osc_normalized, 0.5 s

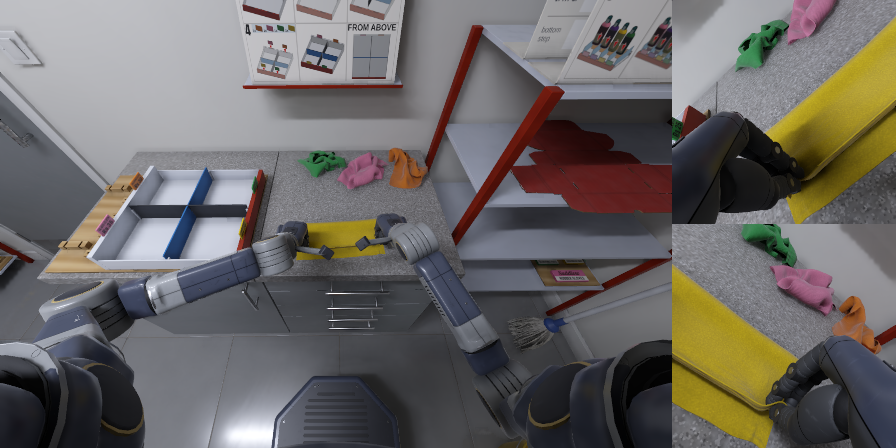R 520 -133 30, 14 1 -99, 99 10 14, 0, tips 15 42 124, 23 49 124, 5 49 124, -10 43 56, -22 42 51. L 497 98 27, 13 -1 -99, -99 7 -13, 0, tips 18 -44 125, 26 -51 126, 6 -43 122, -10 -43 56, -22 -42 51. Base. Head 0 52. Camera 108 0 635, 61 0 -79, 0 -100 0

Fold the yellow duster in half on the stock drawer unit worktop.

[-0.040, -0.003, -0.035, 0.000, 0.000, 0.000, 1.00, 0.000, 0.000, 0.000, 0.000, 0.000, 0.000, 0.000, 0.000, 0.000, 0.000, 0.000, 0.000, 0.000, 0.000, 0.000, -0.023, 0.001, -0.026, 0.000, 0.000, 0.000, 1.00, 0.000, 0.000, 0.000, 0.000, 0.000, 0.000, 0.000, 0.000, 0.000, 0.000, 0.000, 0.000, 0.000, 0.000, 0.000, 0.000, 0.000, 0.000, 0.000, 0.000]
